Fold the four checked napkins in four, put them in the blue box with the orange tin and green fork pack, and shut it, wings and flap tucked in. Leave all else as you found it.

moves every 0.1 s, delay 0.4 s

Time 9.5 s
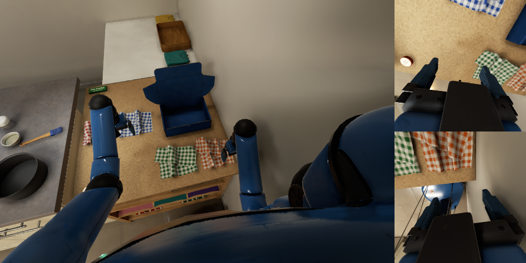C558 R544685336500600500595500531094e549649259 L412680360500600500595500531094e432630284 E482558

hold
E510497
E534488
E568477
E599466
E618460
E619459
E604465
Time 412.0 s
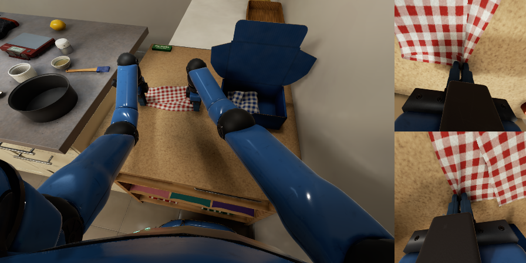C556 R501660395500600500512500599008e528590321 L434660405501600500495500400009e442613326 E507556

hold
hold
hold
hold
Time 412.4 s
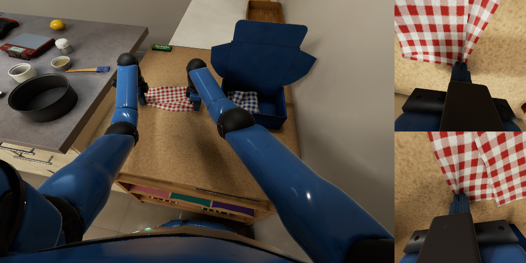C556 R501660395500600501512499599002e528591321 L434660405501600501495501400002e442613326 E507556

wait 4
L501503500
R501501500500501499500 L501501499500501500500
R501499500501501499500 L501499499501503500500
R500497500502500500500 L501497498502503500500
R500495499503500500500 L502494498502503501500
R501494499 L502493498502503501500
R501495499501500499500 L501495499502503500500
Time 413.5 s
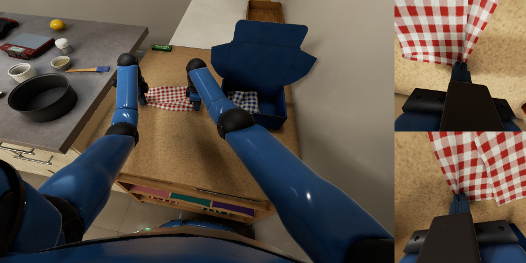C556 R502659395501600501513499599002e528593319 L434660404501600501493501400002e442614325 E507556

R500497500501500499500 L500498500
L500499500
hold
hold
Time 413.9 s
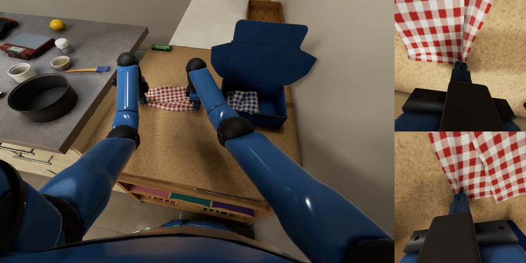C556 R502657395501600504513496599002e528597318 L435657403500600505489505401002e443616323 E507556

hold
R501498500 L500499499
R500495500e501498499 L500496499e500496500
R500492499e500493499 L500492500e500491500
R500488499e500488499 L500487500e500486500
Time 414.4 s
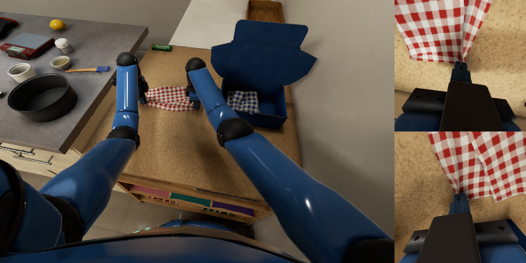C556 R502657395501600505512495599002e528598317 L435657403500600505488505401002e443616323 E507556

R500484500e500484500 L500484499e500484500
R500480500e500482500 L500480499e500482500
R500476500e500482500 L500477500e500480501
R500476499e500482500 L500476500e500480501
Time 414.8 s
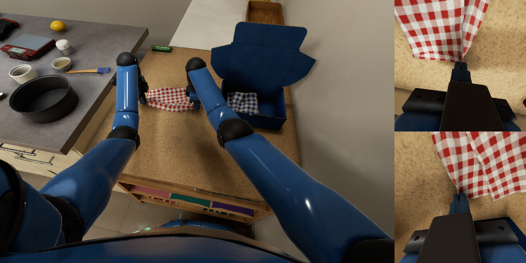C556 R502657395501600505512495599002e529598317 L435657403500600505488505401002e443616323 E507556

R500479499e500482500 L500479500e500480500
R500482500e500481500 L500481500e500481500
R500483500e500482500 L500483500e500482500
R500481500e500483500 L500482500e500482500
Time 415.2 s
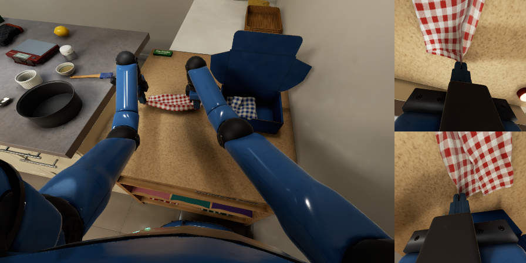C556 R502655395501600505512495599002e528598317 L435655403500600505488505401002e443616323 E507556

R500481500e500483500 L500481499e500482500
R500482500e500482500 L500481499e500482499
R500482499e500482499 L500482499e500481499
R500480499e500481499 L500481500e500480500
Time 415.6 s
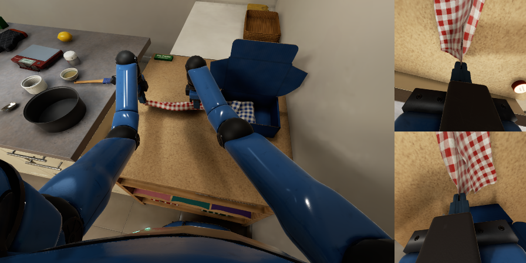C556 R502655395501600505512495599002e528598317 L435655403500600505488505401002e443616324 E507556

R500480500e500481500 L500481500e500480500
R500481500e500481500 L500481500e500481500
R500482500e501482500 L500481500e500481500
R500481500e500482500 L500481500e500481500
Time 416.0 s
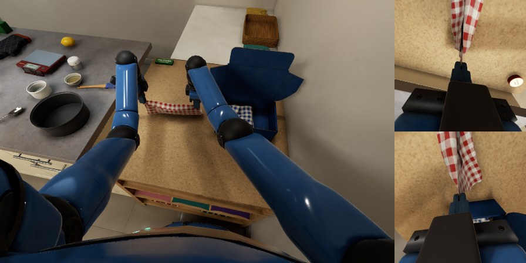C556 R502655395501600505512495599002e528598317 L435655403500600505488505401002e443616323 E507556

R500481500e500482500 L500481499e500482500
R500483500e501483500 L500482499e500482499
R500483499e501483499 L500483500e500482499
R500482499e501482499 L500482500e500481500
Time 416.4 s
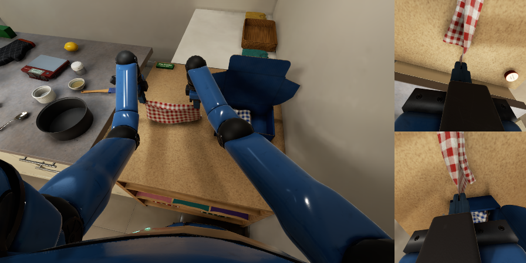C556 R502655395501600505512495599002e528598317 L435655403500600505488505401002e443616324 E507556

R500480500e500481500 L501480500e500481500
R500480500e500481500 L501480499e500481500
R500480500e501481500 L500480499e500481500
R500482500e501482500 L500482500e500481500
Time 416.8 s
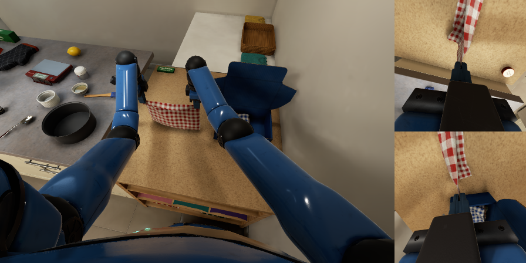C556 R502656395501600505512495599002e528598317 L435656403500600505488505401002e443616323 E507556

R500482500e501483500 L500482500e500481500
R500482499e501483499 L500482500e500482500
R500482499e500482499 L500482500e500482499
R500481500e500481500 L500481499e500481500
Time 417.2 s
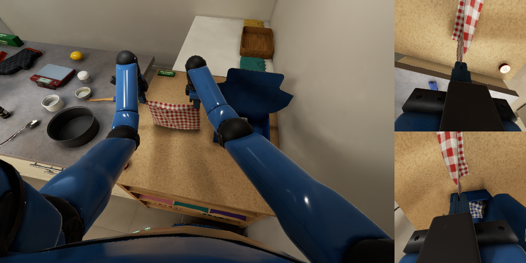C556 R502655395501600505512495599002e528598317 L435655403500600505488505401002e443616324 E507556

R500480500e500481500 L500480499e500481500
R500481500e501482500 L500481499e500481500
R500482499e501482500 L500482500e500481500
R500484500e501482500 L500484500e500481499
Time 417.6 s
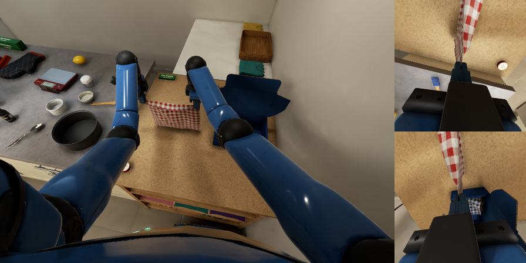C556 R502656395501600505512495599002e528598317 L435655403500600505488505401002e443616323 E507556

R500488500e500483500 L500488500e500483499
R501492500e501489500 L500493499e500489499
R500496500e501495499 L500496499
hold
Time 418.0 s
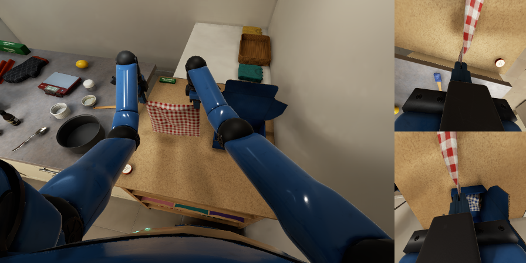C556 R502656395501600505512495599002e528598317 L435656403500600505488505401002e443616323 E507556

hold
hold
hold
hold
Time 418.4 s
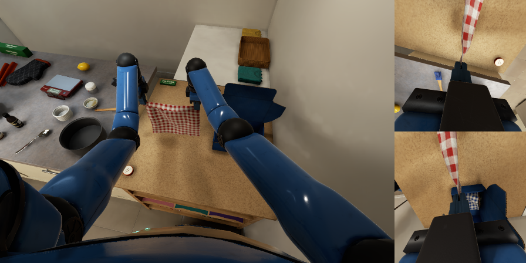C556 R502658395501600505512495599002e528598317 L435658403500600505488505401002e443617323 E507556

hold
hold
hold
hold
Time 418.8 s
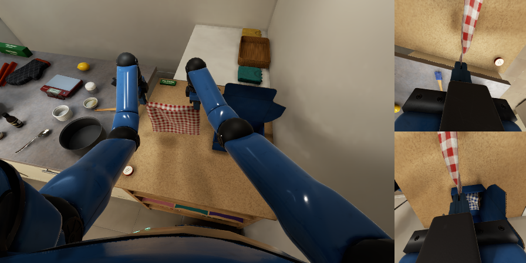C556 R502657395501600505512495599002e528598317 L435657403500600505488505401002e443617323 E507556

hold
R501499497502500500500 L501499497501501500500
R502499493503500500500 L502499493503501500500
R504500487505500500500 L504500488505500499500
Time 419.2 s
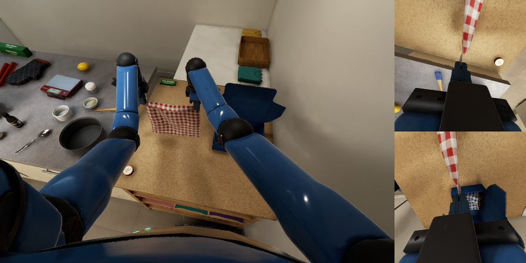C556 R502657395501600505512495599002e528598317 L435657403500600505488505401002e443617323 E507556

R505499483507500500500 L505500483507500499500
R506500478508500499500 L505499479508500499500
R506500476508500499500 L505499476509501499500
R505500475507500499500 L505500474507501499500
